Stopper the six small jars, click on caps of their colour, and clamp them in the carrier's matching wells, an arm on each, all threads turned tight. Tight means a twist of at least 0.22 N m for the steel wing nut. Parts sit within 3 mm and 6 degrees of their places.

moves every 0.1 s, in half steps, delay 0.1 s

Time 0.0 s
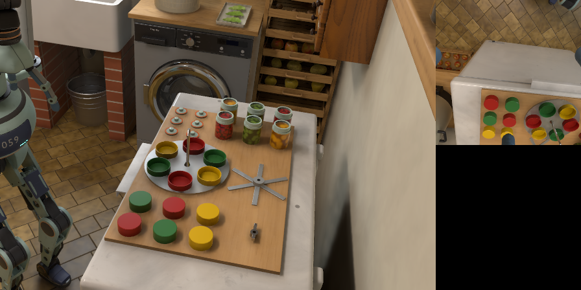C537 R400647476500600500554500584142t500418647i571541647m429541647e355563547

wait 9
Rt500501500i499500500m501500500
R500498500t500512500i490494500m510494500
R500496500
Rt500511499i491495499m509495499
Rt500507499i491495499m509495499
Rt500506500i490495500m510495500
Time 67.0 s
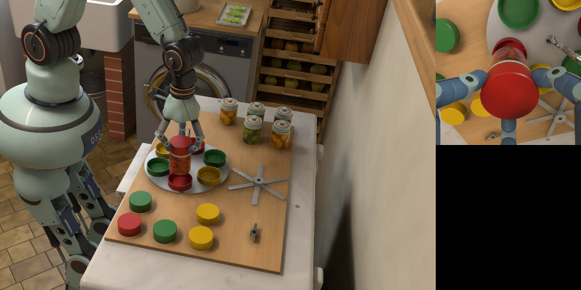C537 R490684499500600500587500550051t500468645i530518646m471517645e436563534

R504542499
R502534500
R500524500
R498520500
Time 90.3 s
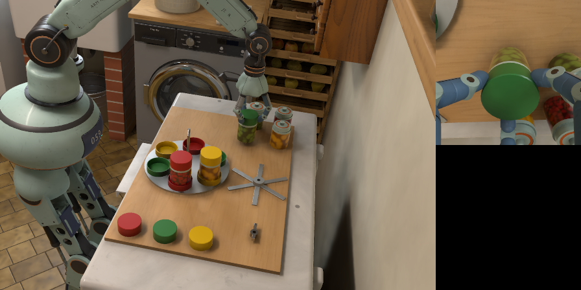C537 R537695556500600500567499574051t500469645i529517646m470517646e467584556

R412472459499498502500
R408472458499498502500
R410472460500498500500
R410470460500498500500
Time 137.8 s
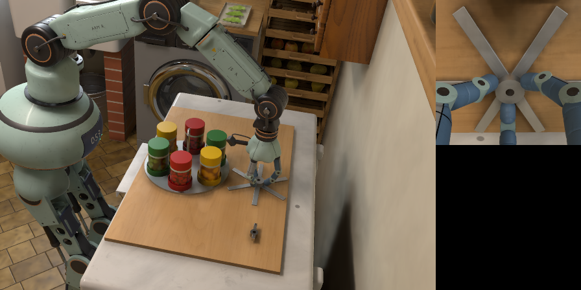C537 R546715505500600500564500577028t500480647i520511647m480511648e477606529

Rt500505498i493496497m508496497
Rt500511494i482489491m520489490
Rt500518490i473483483m528484483
Rt500520488i472483481m529484481
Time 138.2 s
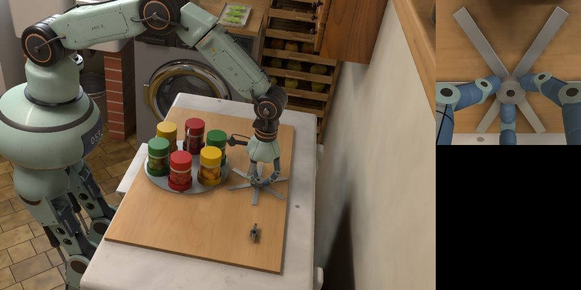C537 R546716505500600500564500577024t500482646i519511647m481509647e477606529

Rt500520489i472484482m528486482
R500496500
R502478501
R503456503
R504430509500500498500
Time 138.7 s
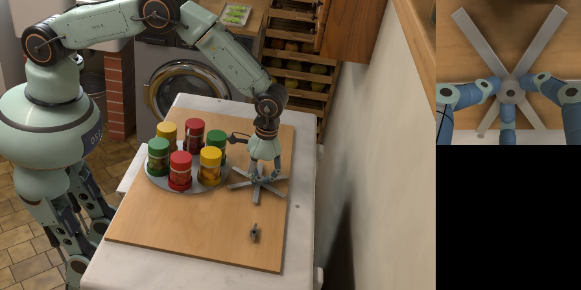C537 R546713505500600500564500577024t500483646i519511647m482509646e477605529

R504406516
R492398520
R478400522
R454418523
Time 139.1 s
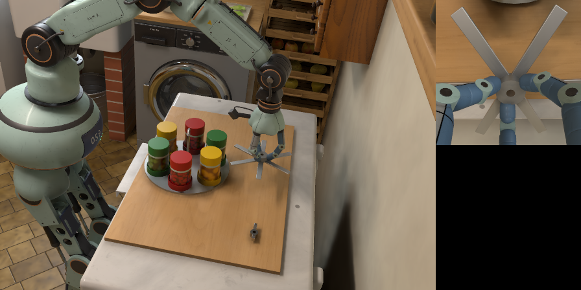C537 R545693509501600500564500576024t500483646i519511647m482509646e471594533

R434434524m528487483
R417450522
R406466520
R400474520
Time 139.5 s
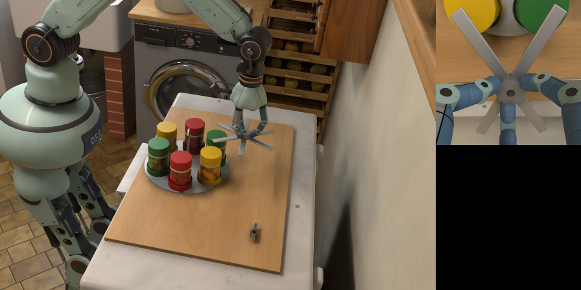C537 R530680514501600500564500577024t500483646i519511647m482510646e459578537

R397478518
R401482515500502502500
R404486512
R422490510
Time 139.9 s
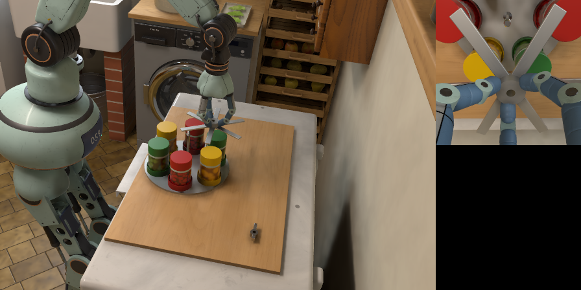C537 R508676517501600500565500576024t500483646i519511647m482510646e442565542

R447494509
R474498504
R492500500
hold
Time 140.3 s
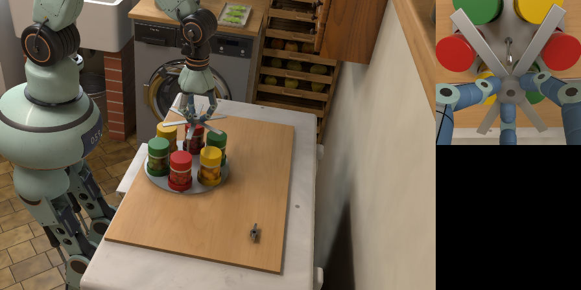C537 R498675519501600500565500576024t500483646i519511647m482510646e433560544

hold
hold
R490508502
R480518503500504502500t500519490i471485482m528488483
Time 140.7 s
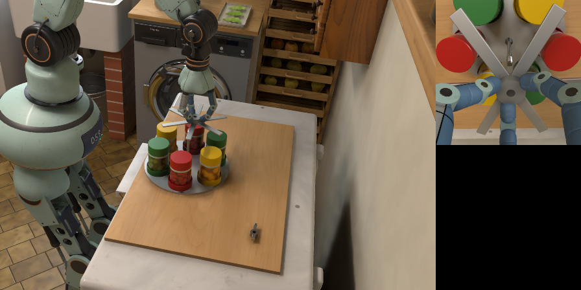C537 R498675519500600500565500576024t500483646i519511647m482510646e434560544

R484522502
R490522500500504500500
R496518501
R498514500
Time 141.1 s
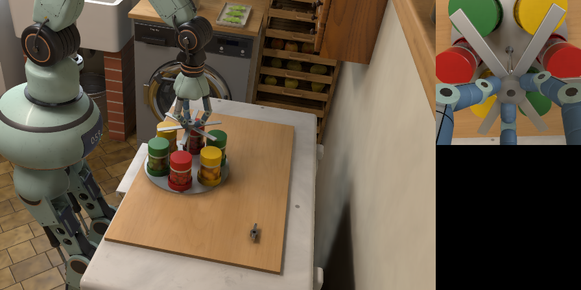C537 R495680519500600500567500574024t500483646i519511647m482510646e434560543

R498514500
R500514500
hold
hold
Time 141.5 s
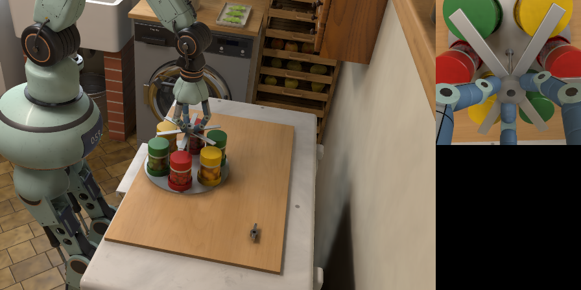C537 R495683519500600500567500574024t500483646i519511647m482510646e436561543

R500498500
hold
R500502500
R500512500
R502524500
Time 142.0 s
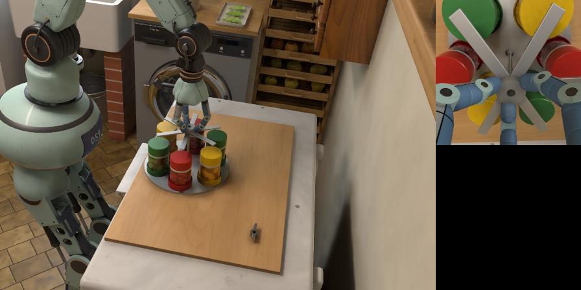C537 R495684519500600500567500574024t500483646i519511647m482510646e436561543

R502528500
R500524500i470486481
R500520500
R500524500i472484483m526484483
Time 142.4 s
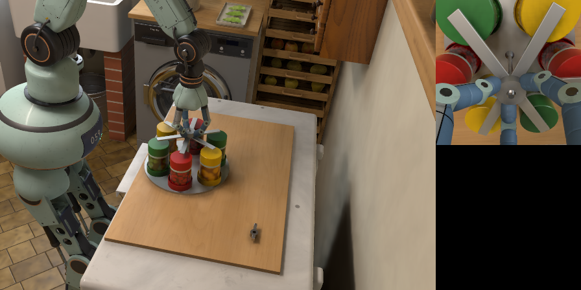C537 R495688519500600500567500574023t500483646i519511646m483510646e439563542

R500526500
R500528500
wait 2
R500516500
R500506500
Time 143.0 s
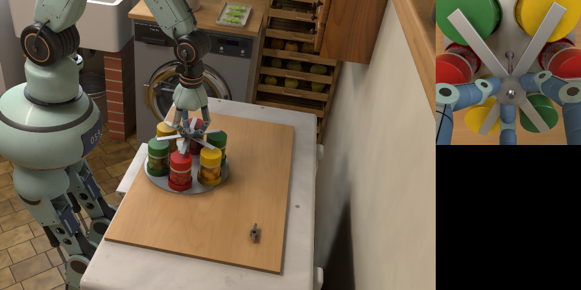C537 R495688519500600500567500574023t500483645i519510646m483510646e439563541

R498500500
R498496500
R498496500
hold
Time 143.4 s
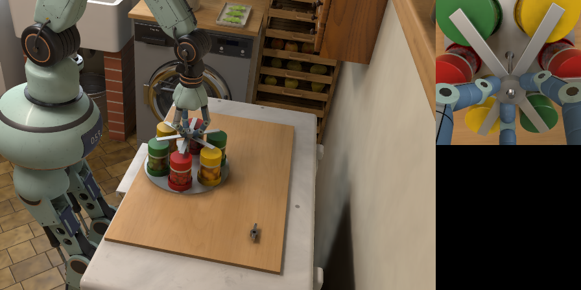C537 R495687519500600500567500574024t500483646i520510646m482509646e438563542

hold
hold
R500502500
R500506500
R500508500
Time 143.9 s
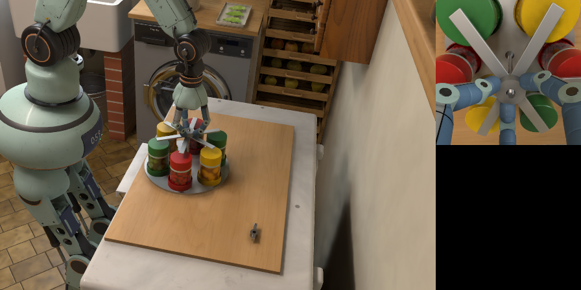C537 R495687519500600500567500574024t500483646i520510646m482509646e438562542

R500510500
R498510500
R498510500
R500508500
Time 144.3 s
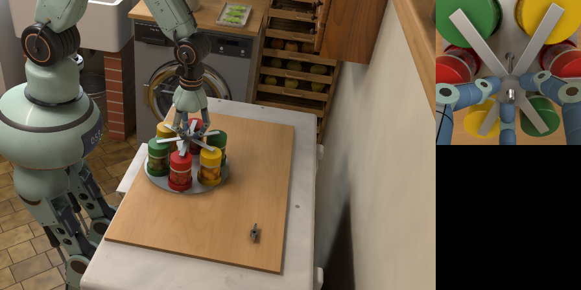C537 R495690519500600500567500574024t500483646i520510646m482509646e440563541

R500506500
R500498500
hold
R500500500
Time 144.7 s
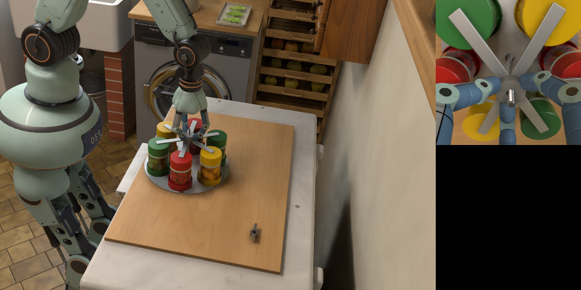C537 R495690519500600500567500574024t500483646i519510646m482509646e440564541

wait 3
Rt500515493i478488488m521490489
Rt500505498i492496497m507496497
R500498500t500499500i501500500m499500500
Rt500497500i503501500m498501500
Rt500495500i504502500m496502500
Rt500491500i505504500m494504500
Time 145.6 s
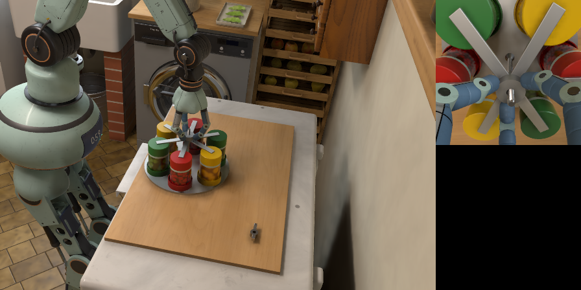C537 R495690519500600500567500574028t500480646i521511647m480510647e440563541

Rt500493500m496504500
Ri501502500
Ri499500500
R500484500
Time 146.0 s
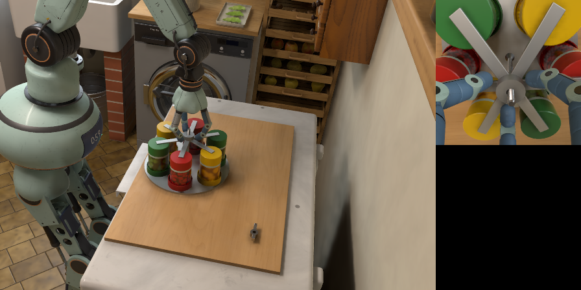C537 R495690519500600500567500574041t500472646i526515647m476514647e440563541

R500462500
R506444501500506500500
R518438496500512500500t500502500i498499500m502499500
R536450477500518500500t500504499i494497498m506497498
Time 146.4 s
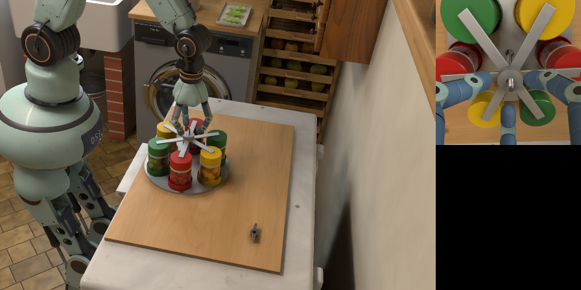C537 R495683519500600500568500573040t500472646i524514647m476514647e436561543

R553468455500524500500t500501500i498499500m502499500
R562496434500528500500t500505498i492495497m507496497
R562520422500530500500t500499501i502501501m498501501
R558536416500532500500m498501501
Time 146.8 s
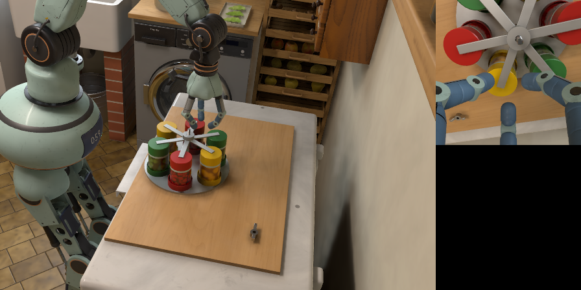C537 R505675510500600500580500560032t500475646i520512646m479512646e440564539

R554540415500532500500
R552542416500530498500
R550546416500530498500
R548548415498532499500
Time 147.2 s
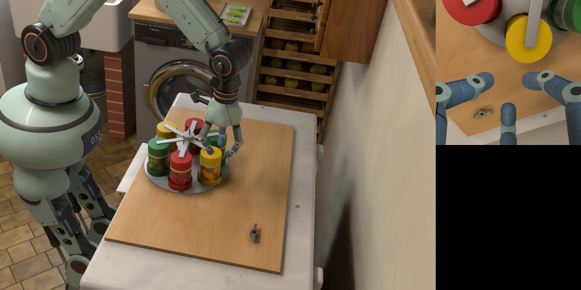C537 R518684492499600501592500540036t500474647i522513647m478513647e453576528

R548548415498532499500
R548546417500530498500
R550548414500530498500
R551548414498532499500
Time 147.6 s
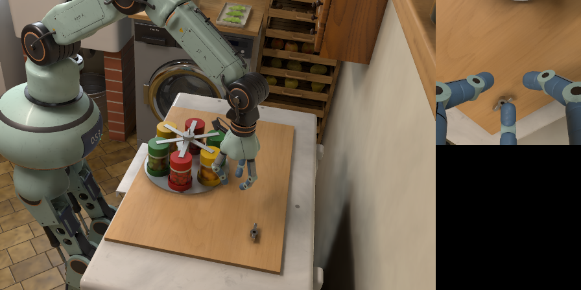C537 R528694474499600501599501517036t500474647i523513647m478513647e463593516

R550548418498530499500
R541544437498522499500
R527540457498512499500
R513524476
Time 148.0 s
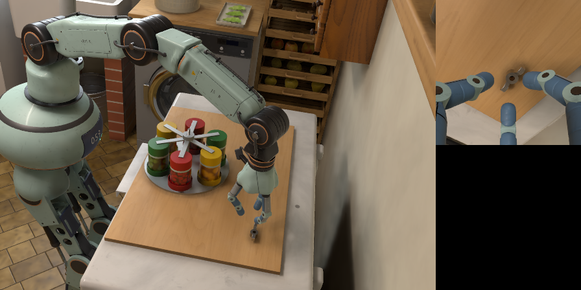C537 R539704457499600501600501496036t500474647i523513647m478513647e470619505

R504510493
R502500500500500498500
hold
hold
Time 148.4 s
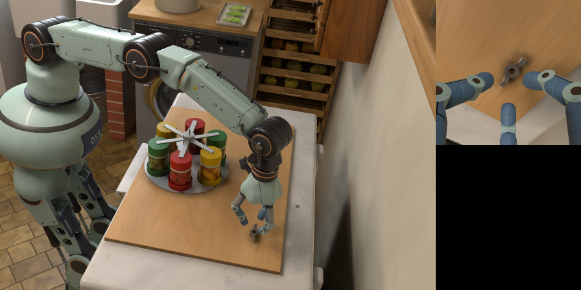C537 R540707454500600500600500494036t500474647i523513647m478513647e471627504

R501508504500504500500
R502516510500512500500
R505520511500514500500
R504522507500514500500
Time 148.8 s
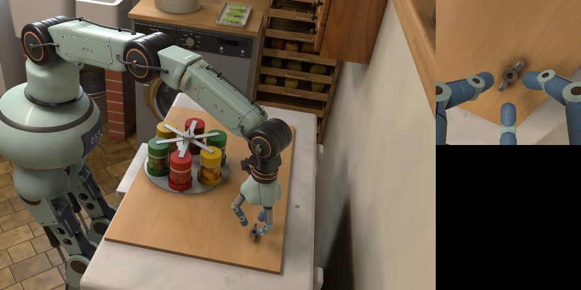C537 R541709455500600500599500488036t500474647i523513647m478513647e471627504

R500526502500510500500
R500528500t500504500i496498500m503498500
R500524500t500505500i495497500m504498500
R500518500t500505500m504497500
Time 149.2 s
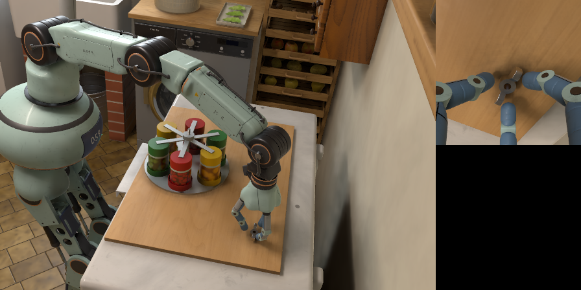C537 R541715456500600500599500483033t500476647i521512647m479512647e472629504

R500510500t500505500i495497500m505497500
Rt500505500i495497500m504497500
Rt500505500i495497500m505497500
Rt500501500i497498500m505497500
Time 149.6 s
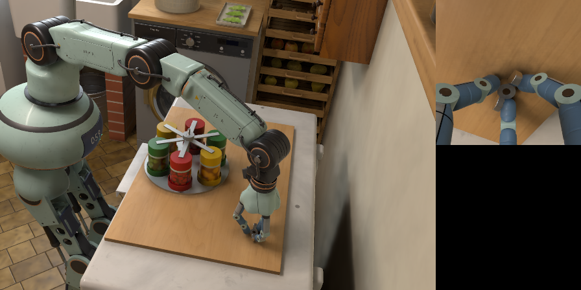C537 R541716456500600500599500483021t500481647i516509647m483509647e472631504

Ri500500499m505497499
Rt500500499m506496499
Rm506496499
Rt500503499i498498499m502498499
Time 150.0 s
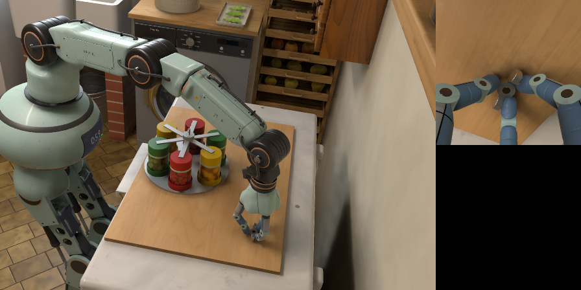C537 R541716456500600500599500483019t500480647i515509647m488508647e472631504

Rt500506498i494496498m502498498
R499488502m501499498
R495474505500498500500i495496498
R483458525500492500500i497496498m502498499
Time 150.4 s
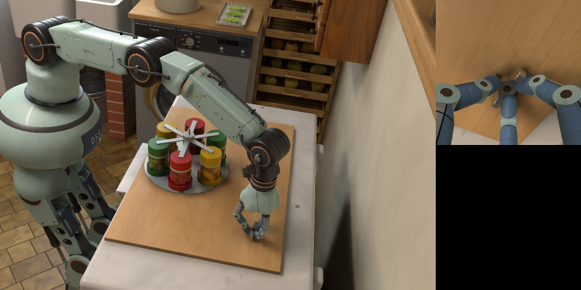C537 R541715456500600500599500483016t500482647i514509647m489507646e472629504

R468448549500486500500i497495498
R458440564500482500500
R453442569500480500500
R452442573500480502500
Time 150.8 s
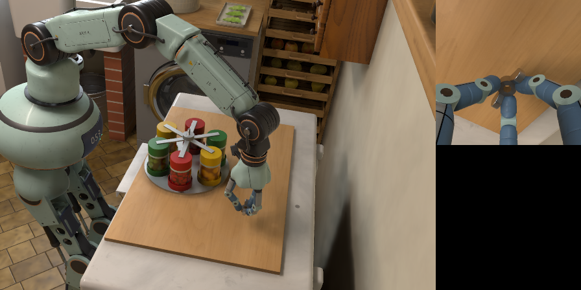C537 R533704467501600500600499494016t500482647i514509647m489507646e468608510

R450444574500480502500
R448446576500480502500
R448450576500480502500
R449454578502480501500
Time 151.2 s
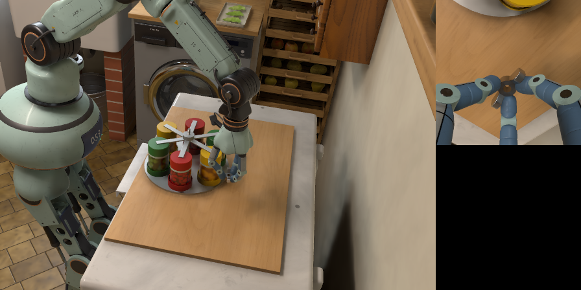C537 R522692483501600499600499509016t500482647i514509647m489507646e459586521

R449458580502480501500
R447462580500480502500
R446464583500480502500
R446468583502480501500m502499499
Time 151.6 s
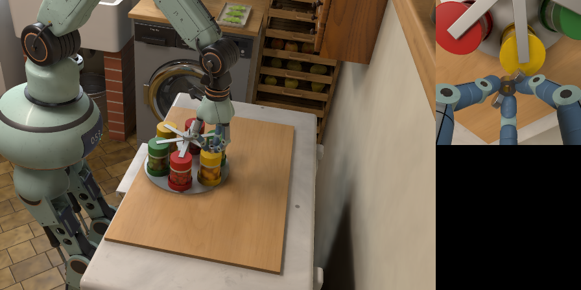C537 R510683501501600499597499524016t500482647i514509647m489507646e448571532

R447470580502482501500
R456478566500486502500
R468488549500492502500
R484496526
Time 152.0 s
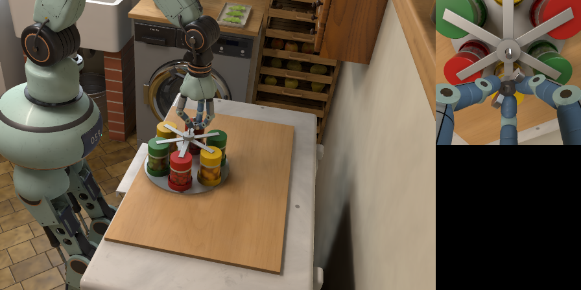C537 R499677516501600499593499536016t500482647i514509647m489507646e436561542

R496498509
hold
hold
hold
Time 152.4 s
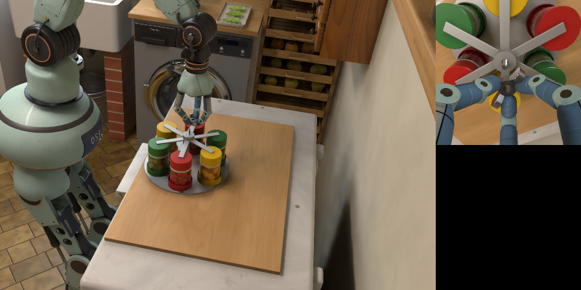C537 R498677519500600500593500536016t500482647i514509647m489507646e434560544

R492506502
R487512505m501499499
R487514505
R492514502
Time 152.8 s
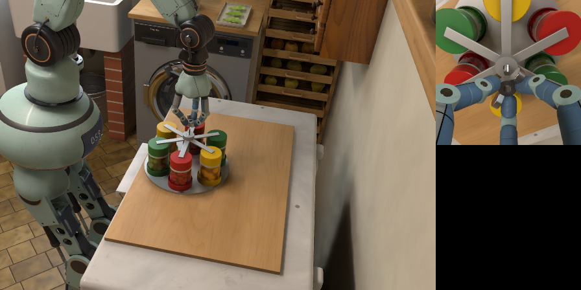C537 R496679519500600500593500536016t500482647i514509647m489507646e434560544

R496512501
R498512500
R500510500
R500508500
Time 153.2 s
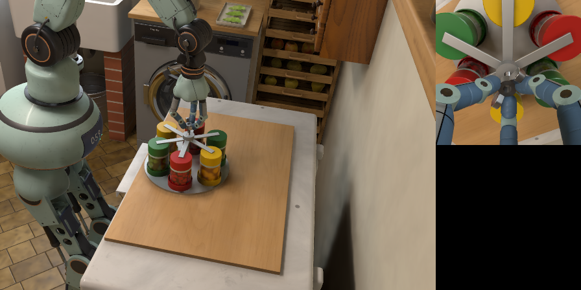C537 R495682519500600500593500536016t500482647i514509647m489507646e435561543

R500508500
R500508500
R500506500
hold
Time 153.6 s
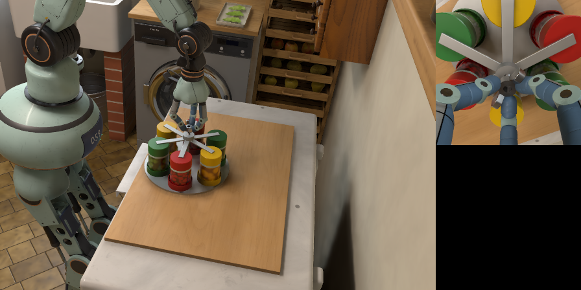C537 R496683520500600500593500536016t500482647i514509647m489507646e436561543

hold
hold
R500506500
R500510500
R500510500
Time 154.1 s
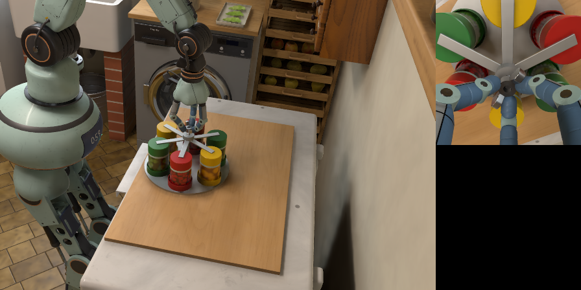C537 R495684520500600500593500536016t500482647i514509647m489507646e437561543

R500508500
hold
R500502498
hold
hold
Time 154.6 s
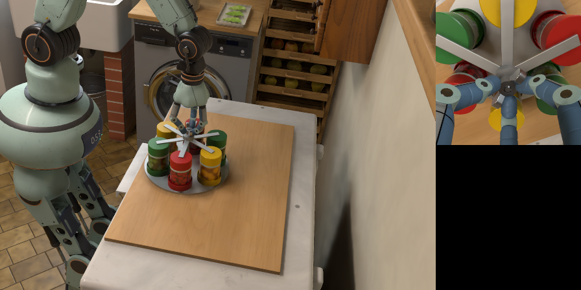C537 R496686519500600500593500536016t500482647i514509647m489507646e438562542

R500502498500536500500
R497502497500572500500
R497502497500584502500
R497502497502586501500
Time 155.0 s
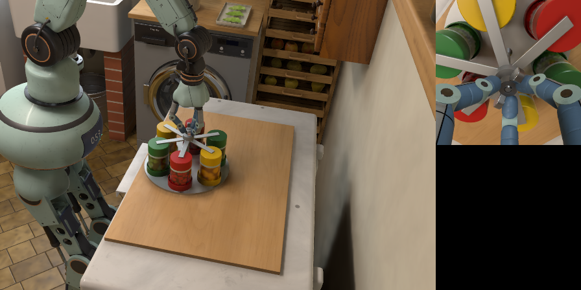C537 R495686519500600500600500502016t500483647i515509647m489508646e438562542

R497502497500586500500
R495502497500586500500i494496497m500497500
R495502497500586500500
R495502497500586500500
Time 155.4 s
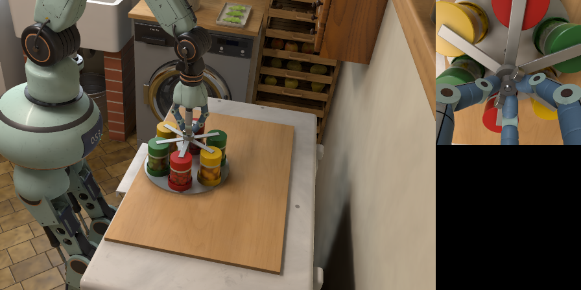C537 R495686519500600500581500442016t500483647i515508647m490508646e438562542

R495502497500586500500
R495502497500580500500t500503499i495497498
R496500499500552500500t500501500i498499500m500499500
Rt500500499i502501500m499501500
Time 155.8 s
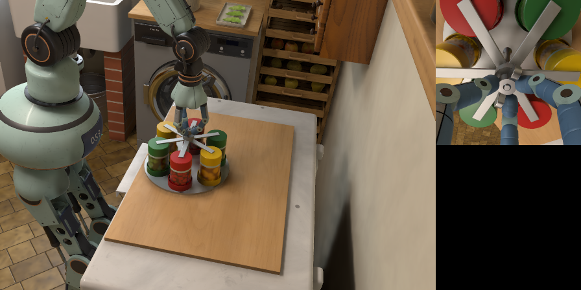C537 R494686518500600500534500406016t500481647i515508646m491507646e437562542

R500498500t500498499i504502500m496502500
Rt500496499i505503499m494503500
R501496498t500484500i514508500m480510500
R501496496t500480500i515509500m479510501
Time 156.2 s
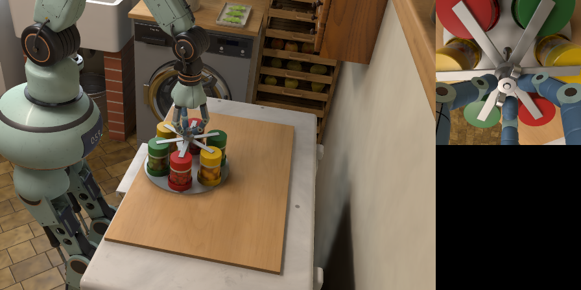C537 R494685518500600500531500405024t500478646i519510646m487510646e437562542

R503498495t500486500
R507500494500498500500t500495500
R520500497500488500500
R533500498500476500500t500501500
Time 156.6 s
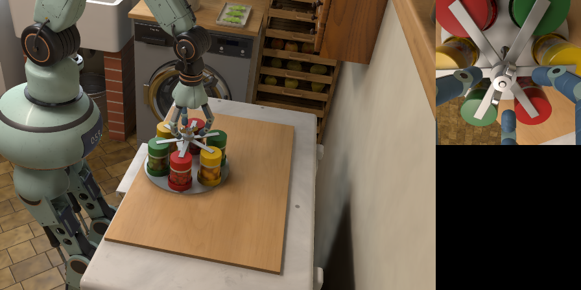C537 R495685517500600500533500406059t500461647i532518647m468519647e437562542

R539500493500470500500
R544500485500470500500
R536500471500470500500
R521500458500470500500
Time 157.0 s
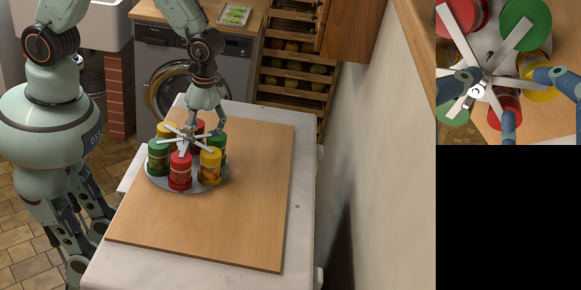C537 R504685515500600500553500415061t500460647i533519647m467519647e442565540

R496500458500472498500
R474502467500472498500t500504499
R460500489500470500500
R456500513498470500500t500501500
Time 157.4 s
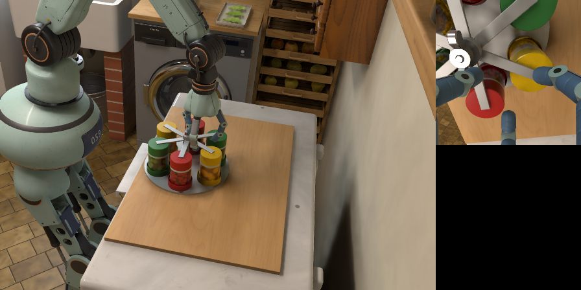C537 R502685507500600501570500429059t500464646i533519647m467519647e443566536

R468500536498470500500
R484502555500470500500t500498501
R510502557500470500500t500497501
R530500550500470500500t500496501
